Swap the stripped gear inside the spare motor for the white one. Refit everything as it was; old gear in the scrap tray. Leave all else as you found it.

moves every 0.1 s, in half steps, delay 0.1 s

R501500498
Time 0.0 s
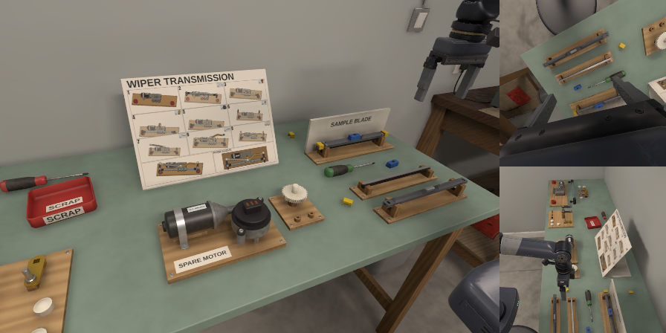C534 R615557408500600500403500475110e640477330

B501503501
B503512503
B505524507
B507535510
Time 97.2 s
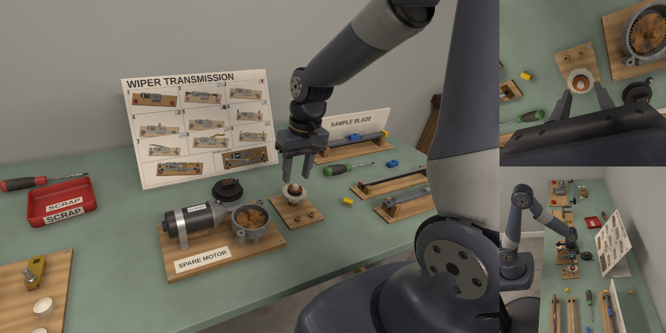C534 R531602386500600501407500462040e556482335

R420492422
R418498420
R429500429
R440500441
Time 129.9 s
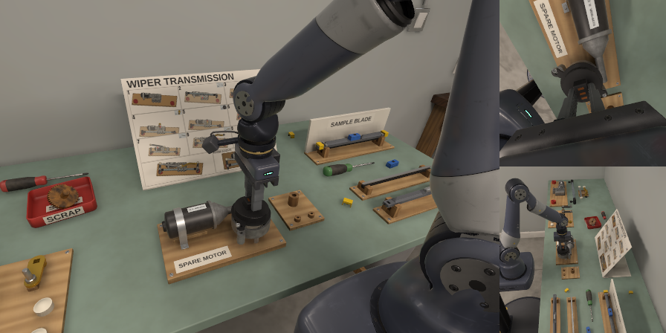C534 R505602360500600500462500593024e548480322

hold
hold
R503490500
R503482500500500503500
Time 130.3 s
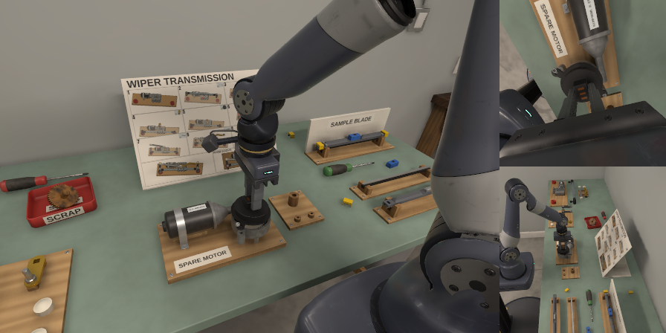C534 R505601360500600500462500593024e548480322

R500478500500500511500
R497474500501500518500
R494474500501500527500
R494478500502500531500
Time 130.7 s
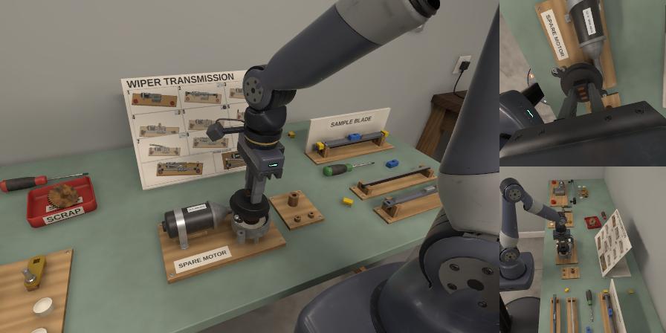C534 R504596360490600500462496593024e553478319

R494482500502500531500
R494486500501500533500
R493490501501500530500
R494492503501500527500
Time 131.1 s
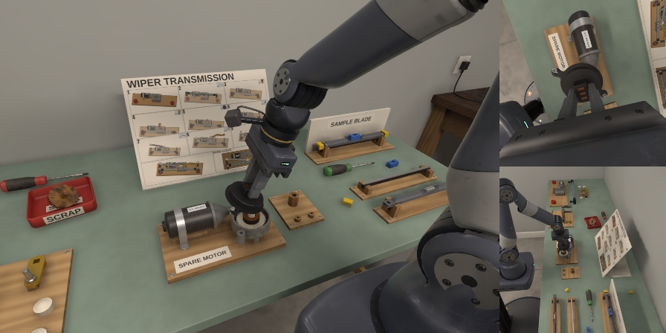C534 R503593360466594501465486592024e560476315

R496494501501500521500
R499496499501500516500
hold
R500500500500500503500
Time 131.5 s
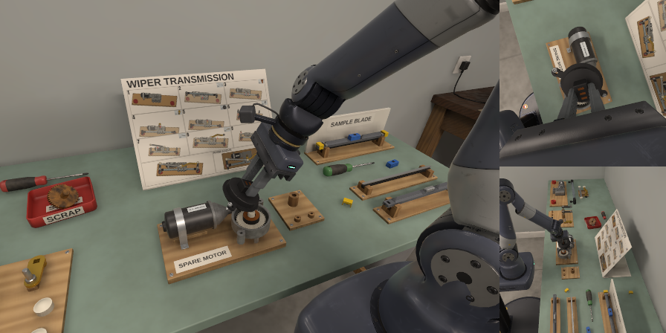C534 R501592360453588502467480592024e562476314

R501500501
hold
R501498499500500497490
R501500499502500490490
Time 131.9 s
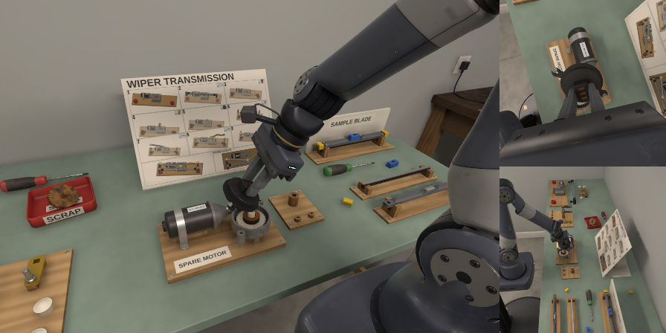C534 R502592360453588502467480592024e562476314

R504502499503498483490
R507504499503498475500
R508504500506498469500
R508504500508498468500
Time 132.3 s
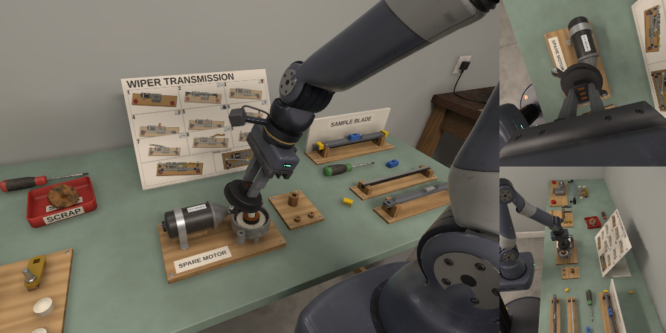C534 R502593360467594504463483592023e561476314

R507506502506498466500
R507510502505498468500
R508514500506498469500
R508516500506498472500
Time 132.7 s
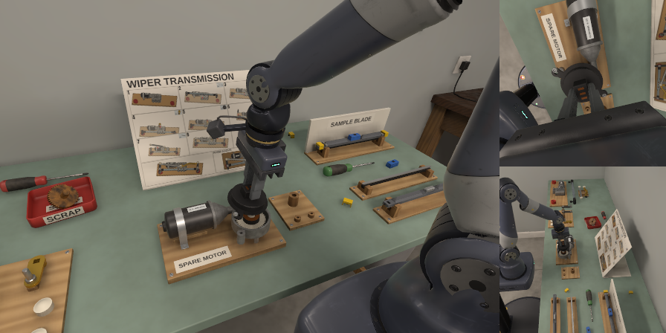C534 R504595360492599508458489590023e556477315

R507516502506498475500
R507518502503500480500
R506518500502500487500
R503516500
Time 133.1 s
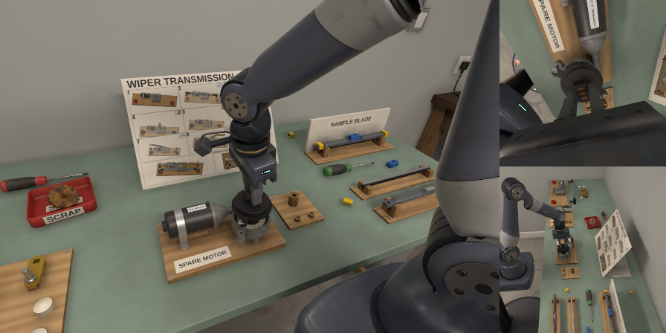C534 R505599360509599512456493590023e548479318

R501510499
R501506499
hold
hold
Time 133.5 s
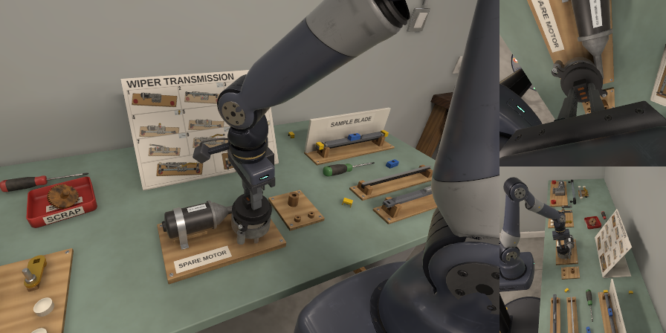C534 R505601360510599512456493589023e546480320

R503498500
hold
R503500500
R503502500
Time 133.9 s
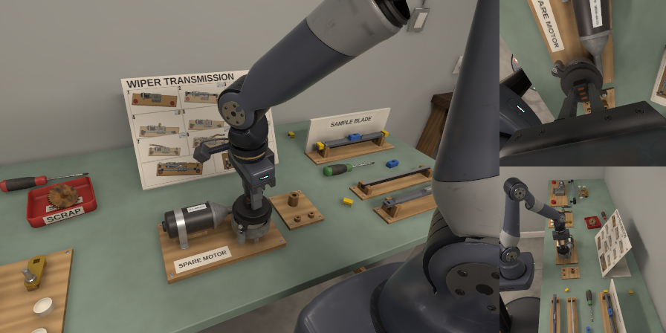C534 R505601360510599512456493589023e546480320

R503504500
R503504500
R503504500
R501504499
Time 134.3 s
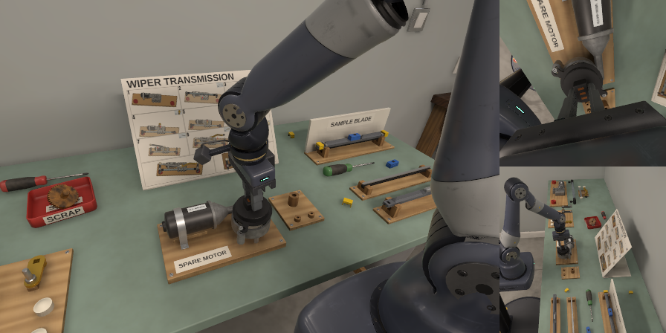C534 R505602360510599512456493589023e546480320

R501504499
R501504499
hold
hold
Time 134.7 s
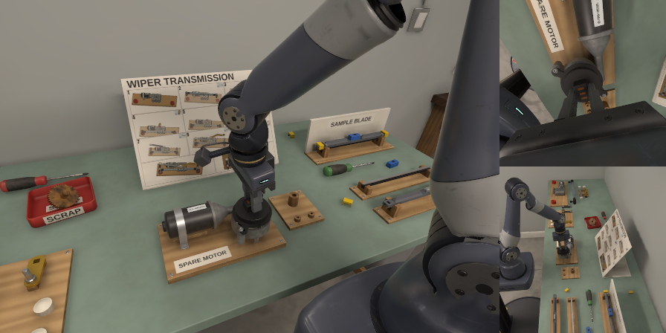C534 R505603360510599512456493589023e545481321

hold
R501498499500502500500
R501498499500504500500
R500498497
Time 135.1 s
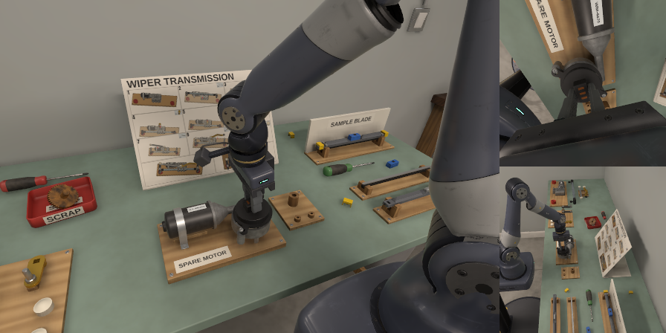C534 R505603360511599512457494590023e544481321

R500498497503504500500
hold
hold
R497498497500502500500
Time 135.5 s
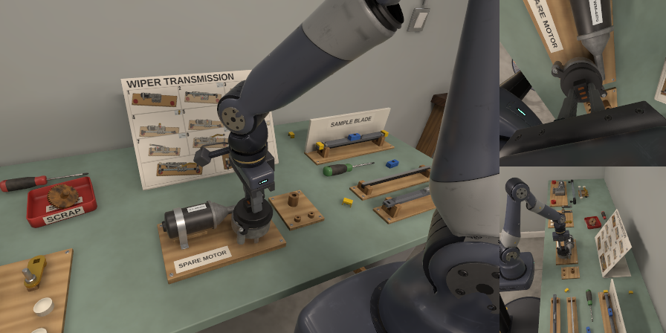C534 R505603360511599512458494591023e544481321

hold
hold
hold
hold
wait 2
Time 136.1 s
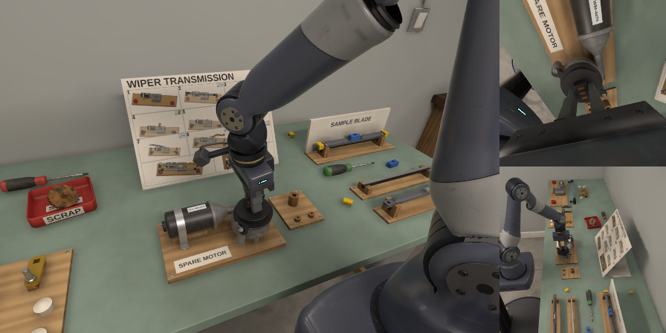C534 R505603360512599512459494591023e544481321

hold
hold
hold
hold
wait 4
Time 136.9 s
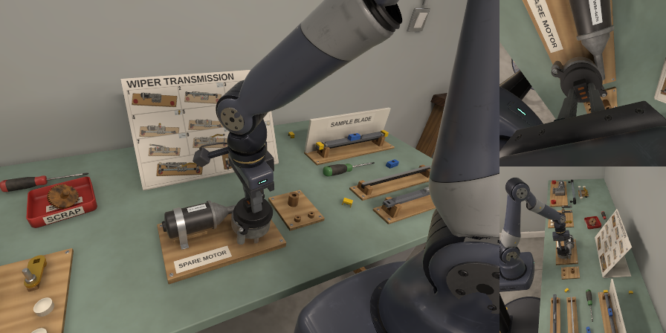C534 R505603360512599512459494591023e544481321

hold
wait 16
R497498497500502503500
R497498497500504503500
R496498496501506501500
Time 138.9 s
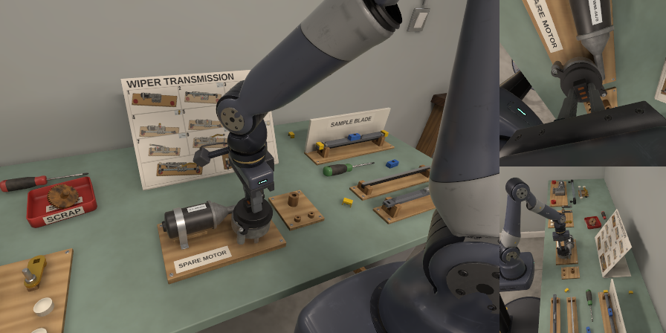C534 R505603360512599512459494591023e544481321

hold
R493498496500504503500
hold
R493500496
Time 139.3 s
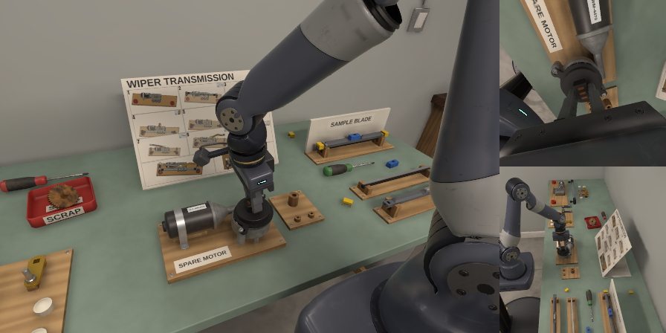C534 R506603360513598512461494592023e544481321

hold
hold
hold
hold
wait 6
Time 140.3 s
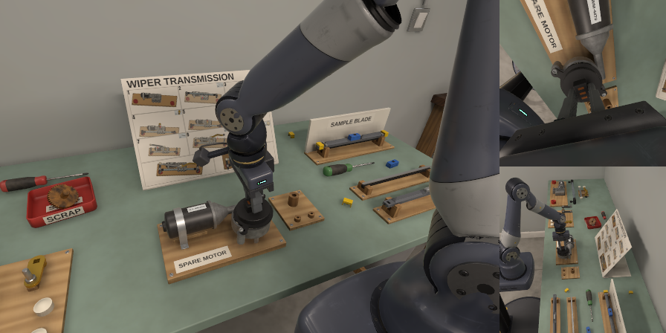C534 R505603360513598512461494592023e544481321

hold
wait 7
R493498496
hold
hold
